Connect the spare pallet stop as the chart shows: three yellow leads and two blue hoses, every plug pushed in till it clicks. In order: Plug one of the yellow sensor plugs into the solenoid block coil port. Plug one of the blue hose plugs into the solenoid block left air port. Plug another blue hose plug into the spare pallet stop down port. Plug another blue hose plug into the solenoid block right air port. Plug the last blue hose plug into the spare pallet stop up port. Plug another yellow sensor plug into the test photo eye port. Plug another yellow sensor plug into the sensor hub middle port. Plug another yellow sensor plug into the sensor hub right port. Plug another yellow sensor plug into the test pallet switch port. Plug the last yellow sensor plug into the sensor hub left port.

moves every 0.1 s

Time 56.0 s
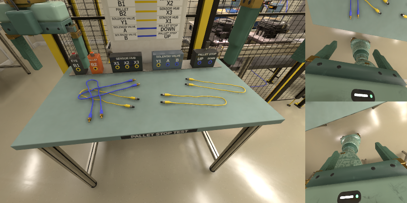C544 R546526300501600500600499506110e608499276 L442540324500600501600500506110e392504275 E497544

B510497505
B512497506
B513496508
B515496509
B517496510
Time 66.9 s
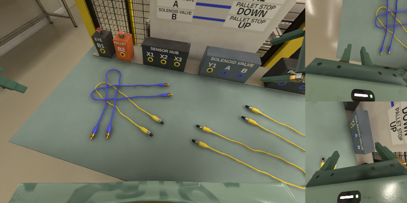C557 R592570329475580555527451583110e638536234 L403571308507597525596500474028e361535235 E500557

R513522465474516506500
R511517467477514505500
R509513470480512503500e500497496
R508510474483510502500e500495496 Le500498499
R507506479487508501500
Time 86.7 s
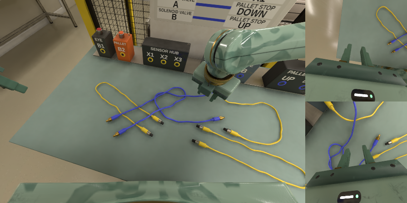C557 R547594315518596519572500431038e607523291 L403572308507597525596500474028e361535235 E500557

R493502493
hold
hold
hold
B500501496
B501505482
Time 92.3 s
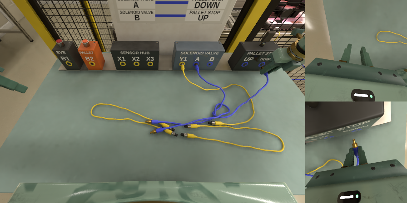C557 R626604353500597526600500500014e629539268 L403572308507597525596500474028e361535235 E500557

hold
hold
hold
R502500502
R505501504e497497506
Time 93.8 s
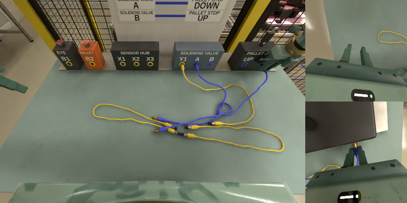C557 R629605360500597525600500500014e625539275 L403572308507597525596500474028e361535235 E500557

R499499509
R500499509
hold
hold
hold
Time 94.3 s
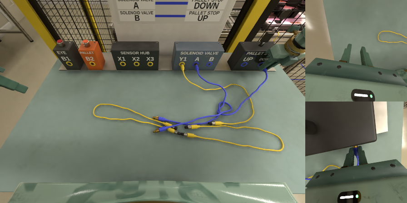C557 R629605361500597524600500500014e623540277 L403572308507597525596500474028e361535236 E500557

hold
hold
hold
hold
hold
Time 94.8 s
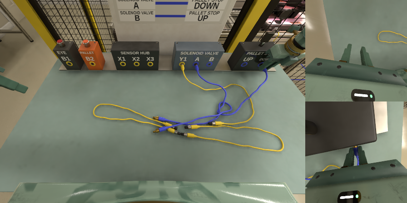C557 R629605361500597524600500500014e623540277 L403572308507597525596500474028e361535236 E500557

hold
hold
hold
hold
hold
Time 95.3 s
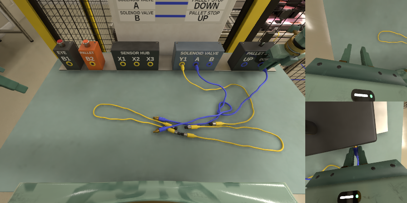C557 R629605361500597524600500500014e624540277 L403572308507597525596500474028e361535236 E500557

hold
hold
hold
hold
R499500510
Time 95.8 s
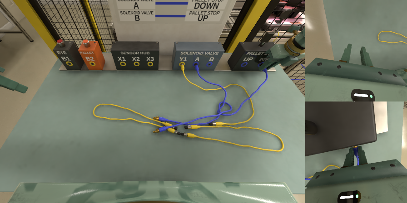C557 R629605361500597524600500500014e623540277 L403572308507597525596500474028e361535236 E500557

R499500513
hold
hold
R499500504
R499500500
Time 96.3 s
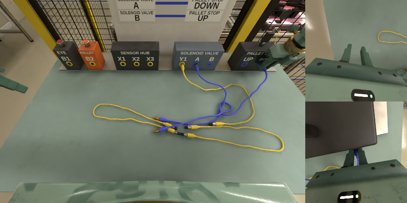C557 R629605362501597524600499500014e623540277 L403572308507597525596500474028e361535235 E500557

R499500499
hold
hold
hold
hold
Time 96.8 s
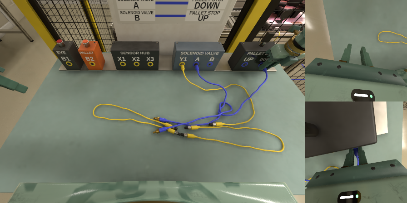C557 R629605361501597526600499499014e624540276 L403572308507597525596500474028e361535235 E500557

R499500500500499501514
hold
hold
R500499499
R500498499
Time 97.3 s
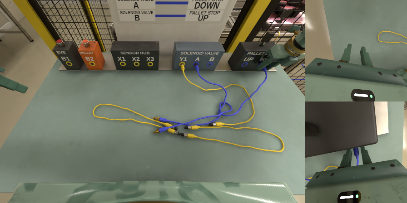C557 R629605361500597525600500500028e624540276 L403572308507597525596500474028e361535235 E500557

R500493498
R499487496
R493478490500497500500
R483472484500492500500
R467478478500485500500
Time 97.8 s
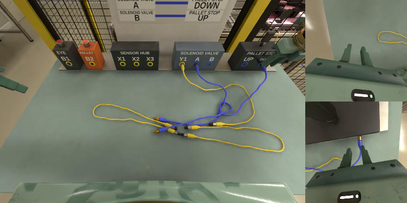C557 R623595356498597526600500508028e627536271 L403572308507597525596500474028e361535235 E500557

R454488473500479500500
R447493470500476500500
R446494469500476500500
R446494469499476500500e504495492
R446495469499476500500
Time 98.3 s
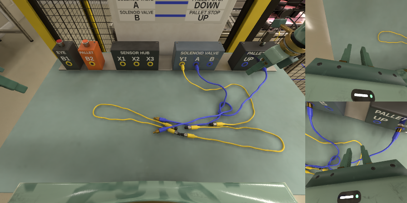C557 R595590340488596523587499550028e632534262 L403572308507597525596500474028e361535235 E500557

R446496468499475500500
R446497468499475501500
R446498468499476501500
R447500469499476500500
R446502469500475500500
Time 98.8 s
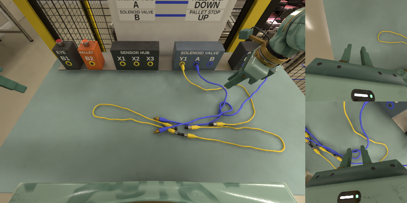C557 R566589324479597515556499583028e630534265 L403571308507597525596500474028e361535235 E500557

R446502468500475500500
R446503468499475500500e485497526
R446504468499475501500
R447504468499476501500
R447505468499476500500
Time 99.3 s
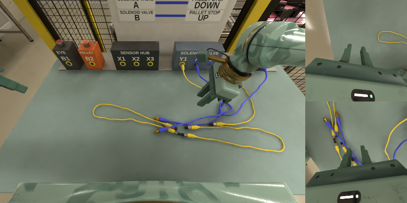C557 R537591307475597504514500599028e621534279 L403572308507597525596500474028e361535235 E500557

R448506468500476500500
R448506468500476501500
R452506471500478501500
R459505475500481501500
R472503482500487500500
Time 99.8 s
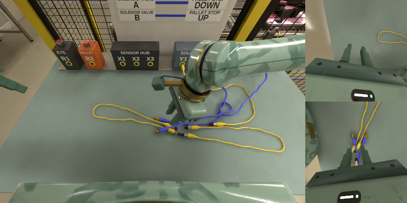C557 R513594292475597494475500597028e600536298 L403572308507597525596500474028e361535235 E500557

R483502489500492500500
R492501495500496501500
hold
hold
R499504499500500499500
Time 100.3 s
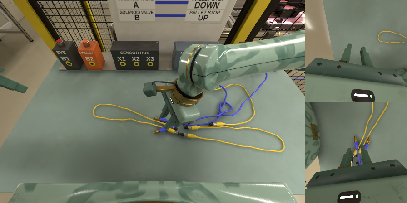C557 R510595291475597493470500595028e595536300 L403572308507597525596500474028e361535235 E500557

R497511499501500497500
R495521498502500494500
R494528497502500493500
R495529498502500494500
R497526499
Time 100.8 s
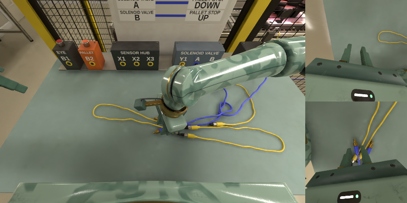C557 R507608290485599495470500595028e587541304 L403572308507597525596500474028e361535235 E500557

R499520500
R500513500
R500506500
R500501499500500499472
hold
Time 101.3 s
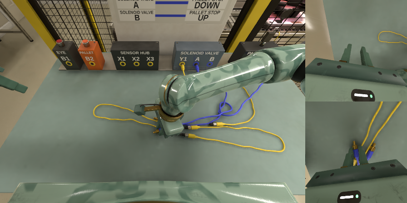C557 R507613290486599495470500595014e585545304 L403572308507597525596500474028e361535235 E500557

hold
R501500500
R500499500
R500493500
R500485500
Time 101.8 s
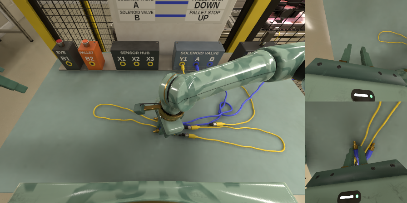C557 R507611290486599495470500595014e585544304 L403572308507597525596500474028e361535235 E500557

R501472500500501500500
R503461502500503501500
R514460513500513501500
R526467525499525501500
R534481533499533502500
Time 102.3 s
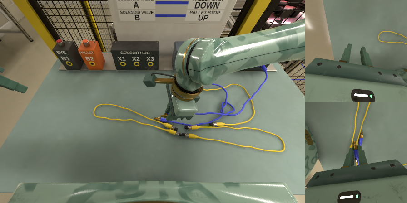C557 R515593298483599499496500600014e594530301 L403572308507597525596500474028e361535235 E500557

R538494537500537502500
R539499540501538502500
R540499540501538502500
R540499540501538502500
R541499539501538501500
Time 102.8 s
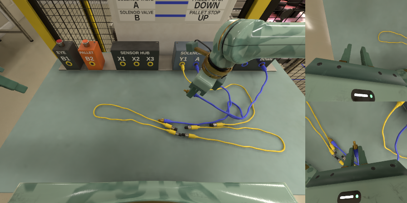C557 R536593319483598513563501578014e612529289 L403572308507597525596500474028e361535235 E500557

R541499540502538501500
R541499539502538501500
R541499539502538500500
R540500538502537500500
R534505536503531500500
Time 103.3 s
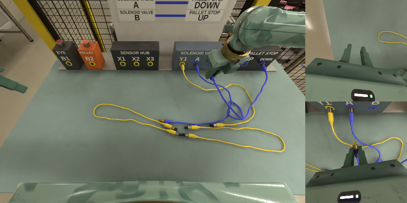C557 R558593340495597524598501518014e618528283 L403572308507597525596500474028e361535235 E500557

R526510533502524500500
R515517529501514500500
R507522525501506499500
R501520518
R499514511501500500500
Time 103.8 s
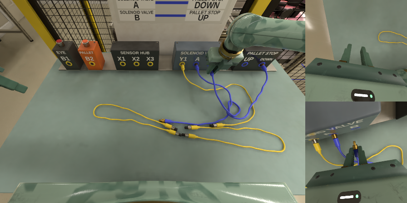C557 R565603353500597525600500499014e613532288 L403572308507597525596500474028e361535235 E500557

R499507504
hold
hold
hold
hold
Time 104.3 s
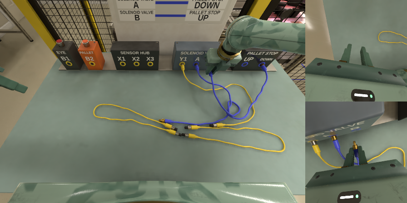C557 R564604354500597526600500500014e613533288 L403572308507597525596500474028e361535235 E500557

R502499503
R504499505
R505499507
R505499507
R505499507
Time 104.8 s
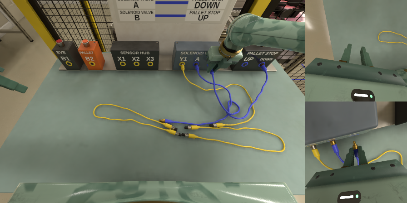C557 R567604357500597526600500500014e612534289 L403572308507597525596500474028e361535235 E500557

R503499507
R502499507
R501499506
R500499506
R500499507
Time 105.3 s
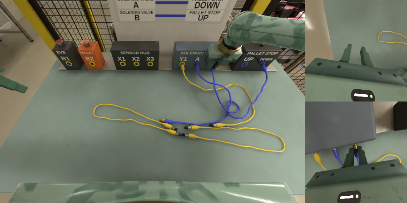C557 R567604361500597525600500500014e611534290 L403572308507597525596500474028e361535235 E500557

R500500508
R499499509
R500499509
R500499509
R500499509
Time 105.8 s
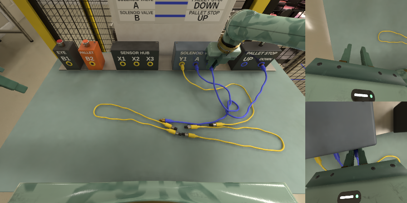C557 R567604363500597524600500500014e608535293 L403572308507596525596500474028e361535236 E500557

hold
hold
R500500511
R500500513
hold
hold
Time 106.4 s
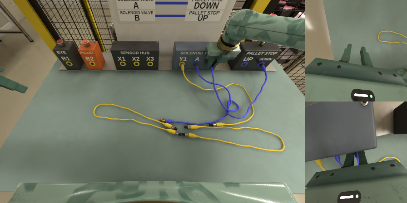C557 R568604364500597524600500500014e608535293 L403572308507596525596500474028e361535236 E500557

R500500504
R500500500
R499500499
hold
hold
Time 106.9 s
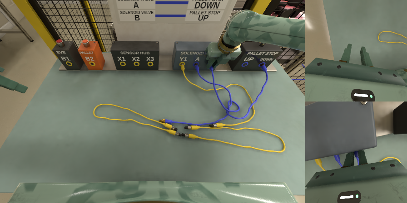C557 R568604363500597526600500500014e609535292 L403572308507597525596500474028e361535235 E500557

hold
R499499500500499500514
hold
hold
R500500499
R501499499
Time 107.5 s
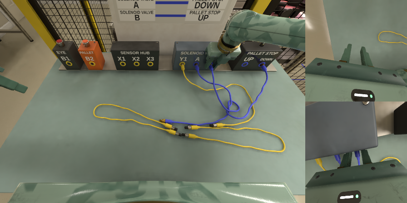C557 R567604363500597526600500500028e609535292 L403572308507597525596500474028e361535235 E500557

R501494498
R499487496500500500496
R492478490500497500500
R483473483500493500500
R469479475499488500500
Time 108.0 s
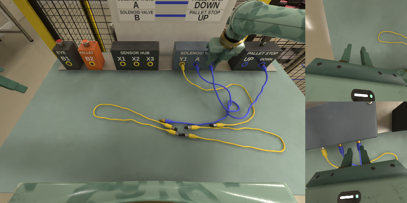C557 R564596359499597526600500505024e611531290 L403572308507597525596500474028e361535235 E500557

R457487469498483500500e495489503
R451492466498480499500e490490507
R449494464498479499500e487492509
R450496465498480500500
R450498465498480500500
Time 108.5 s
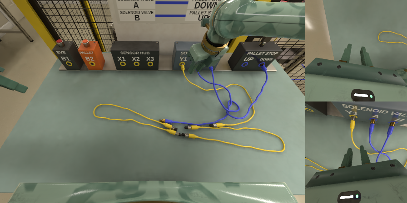C557 R539591342491597522592500539024e605526294 L403572308507597525596500474028e361535235 E500557

R450501464498479499500
R449503464498479499500
R450505465498480499500
R450506465498480499500
R451508465499480499500
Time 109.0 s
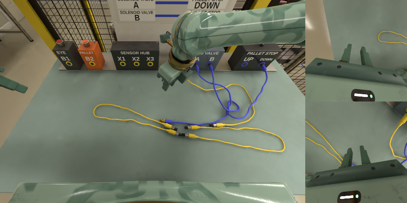C557 R511593323487598514571499571024e589526302 L403572308507597525596500474028e361535235 E500557

R453509466499480500500
R458509469499482500500
R464508474499485499500
R474505482499489500500
R484502489500494500500
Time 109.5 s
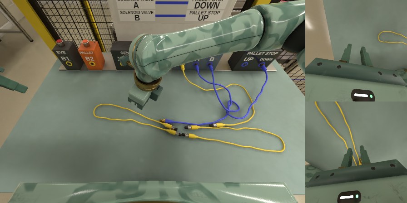C557 R490597308485599508546500589024e570529308 L403572308507597525596500474028e361535235 E500557

R494501495500497500500
R499500499
hold
hold
R500504499499500499500
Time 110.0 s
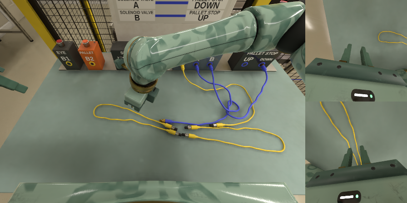C557 R488597307485599508544500590024e568529308 L403572308507597525596500474028e361535235 E500557

R500511499499500498500
R500521499498500496500
R500528500497500494500
R500529500
R501526499
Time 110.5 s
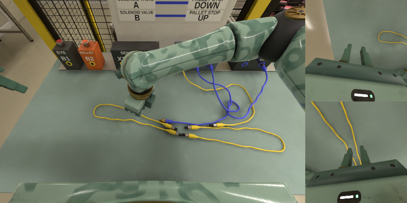C557 R488609307492600504544500590024e563536309 L403572308507597525596500474028e361535235 E500557

R501519499500500500500
R500513500
R500506500
R500502499500500500476
hold
